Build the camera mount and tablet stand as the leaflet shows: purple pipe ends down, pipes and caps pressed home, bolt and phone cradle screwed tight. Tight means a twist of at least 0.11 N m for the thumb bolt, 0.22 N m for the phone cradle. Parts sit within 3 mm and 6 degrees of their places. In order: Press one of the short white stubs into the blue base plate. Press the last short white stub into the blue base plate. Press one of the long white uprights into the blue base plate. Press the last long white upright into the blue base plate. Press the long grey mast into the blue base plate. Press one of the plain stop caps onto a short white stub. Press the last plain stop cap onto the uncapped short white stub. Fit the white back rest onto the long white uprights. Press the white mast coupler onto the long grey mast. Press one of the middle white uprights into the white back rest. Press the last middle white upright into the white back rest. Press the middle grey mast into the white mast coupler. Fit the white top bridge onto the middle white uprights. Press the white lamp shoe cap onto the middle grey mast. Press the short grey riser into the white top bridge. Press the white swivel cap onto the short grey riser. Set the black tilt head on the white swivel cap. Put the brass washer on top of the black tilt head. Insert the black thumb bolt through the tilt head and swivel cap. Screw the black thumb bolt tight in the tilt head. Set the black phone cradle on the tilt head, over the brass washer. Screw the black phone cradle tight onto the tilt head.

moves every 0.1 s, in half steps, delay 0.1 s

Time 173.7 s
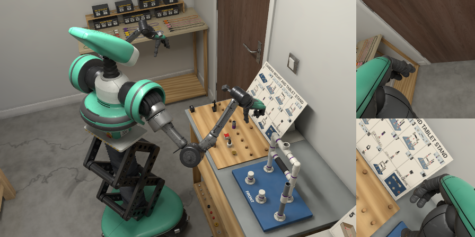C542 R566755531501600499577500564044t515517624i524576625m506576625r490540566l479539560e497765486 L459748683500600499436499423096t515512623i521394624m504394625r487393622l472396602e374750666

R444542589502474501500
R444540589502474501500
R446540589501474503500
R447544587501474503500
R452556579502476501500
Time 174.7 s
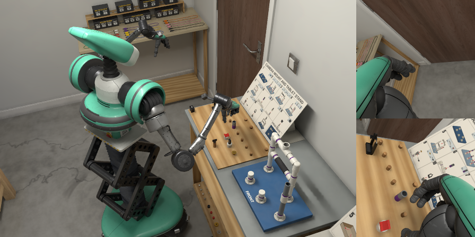C542 R544787566500600499550500587044t515517624i524576625m506576625r490540566l479539560e486776489 L459748683500600499436499423096t515512623i521394624m504394625r487393622l472396602e374750666

R501602498
R500584500
R500558500
R501528498
hold
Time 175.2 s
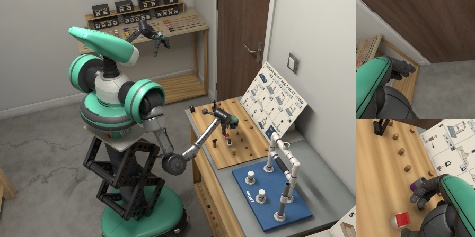C542 R545808566500600500550500587044t515517624i524576625m506576625r490540566l479539560e476781488 L459748683500600499436499423096t515512623i521394624m504394625r487393622l472396602e374750666

hold
hold
R498520499
R498542499
R498550499
R498542499
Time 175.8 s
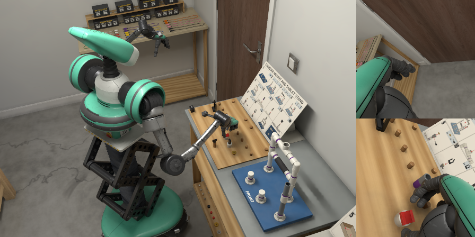C542 R544813566500600500550500587044t515517624i524576625m506576625r490540566l479539560e474782488 L459748683500600499436499423096t515512623i521394624m504394625r488393622l472396602e374750666

R498526499
R500510500
hold
hold
Rt500503500i500498500m500497500
Rt500508500i500492500m500492500
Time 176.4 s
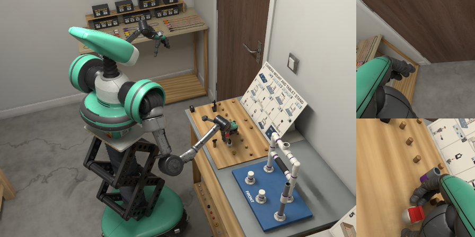C542 R544819566500600500550500587044t515518624i524576625m506576625r490540566l479539560e472783489 L459748683500600499436499423096t515512623i521394624m504394625r487393622l472396602e374750666

Rt500512500i500489500m500488500
Rt500503500i500499500m500499500
Rt501515496i499494498m500493497r500500498l500500498
Rt500502500i500496500m500497500r501500500l500500499
Rt500501501i500497501r500500501l500500501
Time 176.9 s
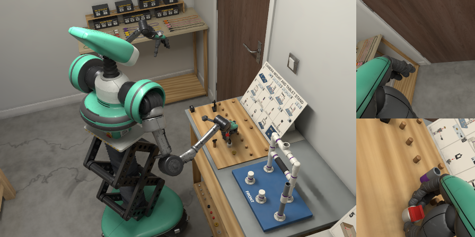C542 R544819566500600500550500587022t516530623i523567624m506567624r490540565l479539559e472783489 L459748683500600499436499423096t515512623i521394624m504394625r487393622l472396602e374750666

Rt500507498i500498499m500497499r500501500l501500500
Rt502524492i499492497m500492496r500500497l500501498
Rt503530487i498489495m500489494l501500497
R500494500t503525490i498489497r500500497l501500497
R500466500t503525490i498486496m499486494r500500497l501500498
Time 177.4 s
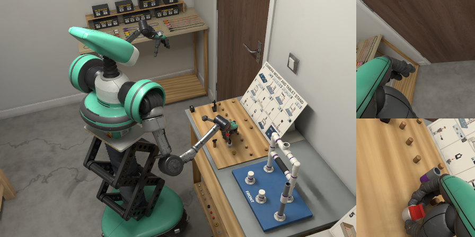C542 R544818566500600500550500587019t516533623i523567625m506566624r490540563l479539557e472783489 L459748683500600499436499423096t515512623i521394624m504394625r487393622l472396602e374750666

R501434498t503526490i498484496m499484494r500500497l500500498
R504410489500504500500t502525490m499485494r500500497l500500498
R507402473500510500500t502523491i498487496m500487495r500500497l500500498
R516410446500518500500t502521493i499489497m500489496l500501498
R524426424500524500500t502518494i499490497m500490497r500501498l500501498
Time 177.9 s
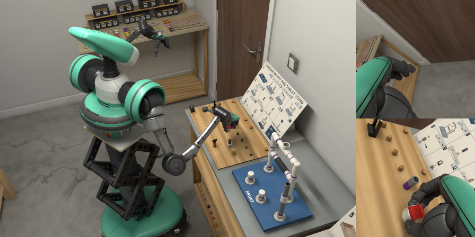C542 R545800562501600500554499584019t516532623i523566625m506565624r491540559l479540554e476780487 L459748684500600499436499423096t515512623i521394624m504394625r487393622l472396602e374750666

R529440409500530500500t501516495i499491498m500491497
R531448403500532500500t501515495i498492498m500492497r499501499l500501499
R532454401500534500500t501513496i498493498m500493497r499501499l500501499
R534454400498534499500t501512496i499494498
R534454400498534499500m500494498r500501499
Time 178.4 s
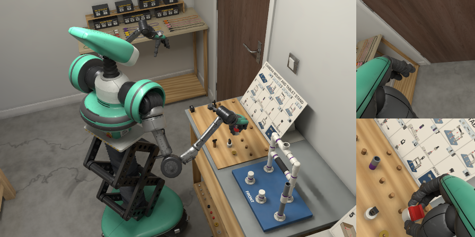C542 R553785538501600501574499567020t515531624i523566625m506565625r490541557l478541552e473778483 L459748683500600499436499423096t515512623i521394624m504394625r487393622l472396602e374750666

R533454399500534500500r500501499
R533454399500534500500t501516495i499493498m500493497r500502499
R534454400498534499500t502518494i498491497m500491496
R534452400498534499500
R533452399498534499500t502520494i499490498m500490497
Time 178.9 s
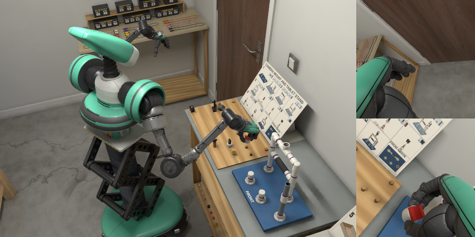C542 R562773513502600500591498542020t515531623i523566625m506565625r490543556l478541551e475775481 L459748683500600499436499423096t515512623i521394624m504394625r487393622l472396602e374750666

R533454399498534499500t502521493i499490497m500490496
R534454402501534498500t502522493i499489497
R534452402501534498500t502519494i498490497m500490496
R532452401498534499500t501517495i498491498m500491497
R532454401498534499500t501515495i498492498m500492497
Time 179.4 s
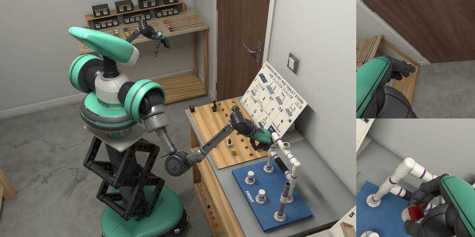C542 R572760484502600500599498510020t516531624i524566625m506565625r490543556l478541551e484767477 L459748683500600499436499423096t515512623i521394624m504394625r487393622l472396602e374750666

R534454402498534499500t501514495i499493498
R534452400499534497500t501513496m500493497
R534452400499534497500t501512496i499494498
R533454399498534499500t501513496
R532456401498534499500t501514496i499493498e529440489
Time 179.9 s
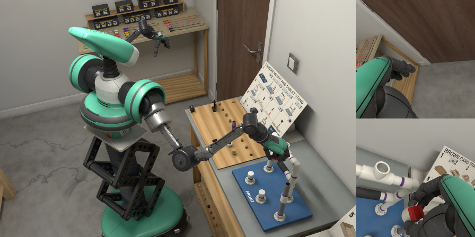C542 R579749461502600500599498483020t515530624i524566625m506565625r490543556l478541551e491758475 L459748683500600499436500423096t515512623i521394624m504394625r487393622l472396602e374750666

R534474402496534499500t502516495i499492498m500492497
R532498407496532499500t502518495
R522532436497522497500
R511550468499512497500t501517495
R504540489498504499500
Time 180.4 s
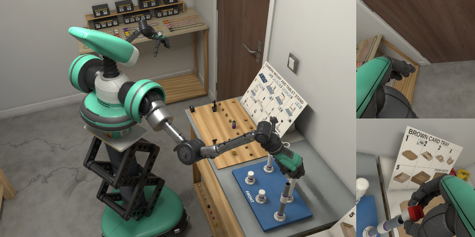C542 R586749441503600499591497460020t516531624i524566625m507565625r490543556l478541551e497746474 L459748683500600499436499423096t515512623i521394624m504394625r487393622l472396602e374750666

Rt501514496
Rt501513496i499493498m499493498
hold
R498502499t501512496i499494498m500494498
R499510497501502503500
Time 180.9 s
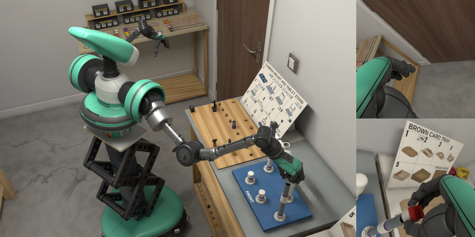C542 R587752440503600498591497459020t516531624i524566625m506565625r490543556l478541551e496749474 L459748683500600499436499423096t515512623i521394624m504394625r487393622l472396602e374750666

R499518497505502504500
R501518498t501513496m500493497
R500514500t501516495i499492498m500492497
R500508500
R500506500t501517495
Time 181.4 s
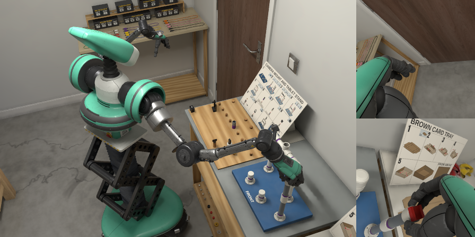C542 R587756440501600501591499458020t516531624i524566625m507565625r490543556l478541551e496750474 L459748683500600499436499423096t515512623i521394624m504394625r487393622l472396602e374750666

R500506500i498492498
R498510499t501516495
R500512500
R500514500t501514496i499492498
R500516500i499493498m499493497
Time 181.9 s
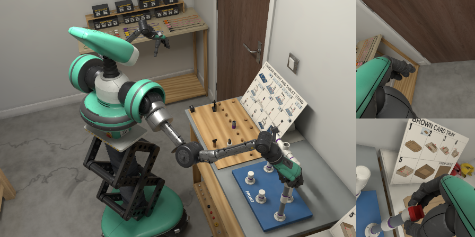C542 R587759440501600500591499458020t516531624i523566625m507565625r490543556l478541551e495751474 L459748683500600499436499423096t515512623i521394624m504394625r487393622l472396602e374750666

R498516499
Rt501514496
R500502500
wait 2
Rt501511497i499495499m500495498
Rt500504499i500498499m500498499
Rt500499500i500501500m500501500
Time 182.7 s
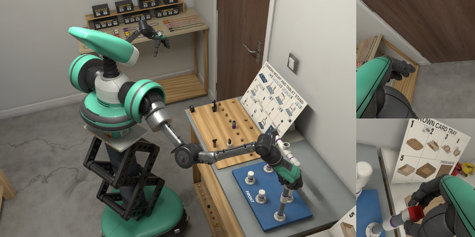C542 R586761440501600501591499458020t516530624i524566625m506565625r490543556l478541551e494752475 L459748683500600499436499423096t515512623i521394624m504394625r487393622l472396602e374750666

Rt500499500i500501500m500501500
Rt500498500i500502500m500502500
Rt500498500i500502500m500502500
Rt500493500i500506500m500506500r500499501l500499501
Rt500490500i500508500m500509500r500500503l500499504
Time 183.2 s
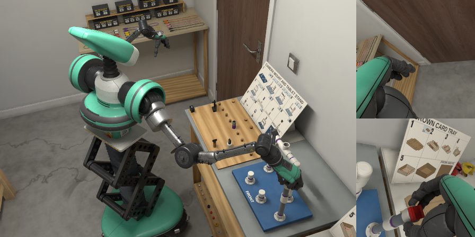C542 R586761440501600501591499458025t516528624i524568625m506567625r490543556l478541551e494752475 L459748683500600499436499423096t515512623i521394624m504394625r487393622l472396602e374750666

Rr500499504l500499503
Rm501504500r500497505l501499506
Rr500498506
Rr500500504l501499504
R499500502r500500503
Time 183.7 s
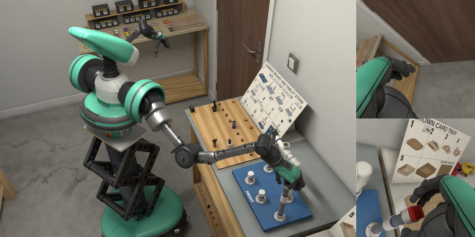C542 R586761440501600501591499458043t516518624i524576625m506576625r490540562l479540557e494752475 L459748683500600499436499423096t515512623i521394624m504394625r487393622l472396602e374750666

R504502514499500502500t499499500r500500502
R508506526
R507508534r500500501
R502510532
R499512521
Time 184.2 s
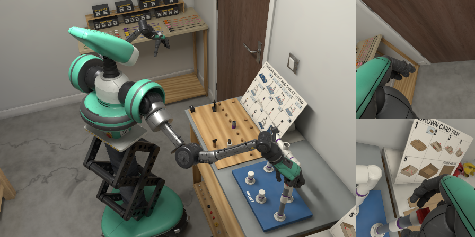C542 R588763445500600500591500458044t515517624i524576625m507576625r490540566l479539559e494754475 L459748683500600499436499423096t515512623i521394624m504394625r487393622l472396602e374750666

R499516510e491508497
R499522502500500500500
R500526500
R498528499
R498532499
